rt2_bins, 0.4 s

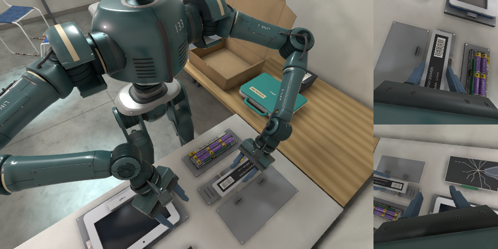R 455 -180 180, 52 24 -82, 42 -91 1, 66. L 456 91 64, 2 -56 -83, -100 -1 -2, 53. Base. Camera 564 -229 722, -48 35 -80, 58 82 1

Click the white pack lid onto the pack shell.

0 128 128 128 128 128 128 101 62 133 128 128 128 128 155 128 128 128
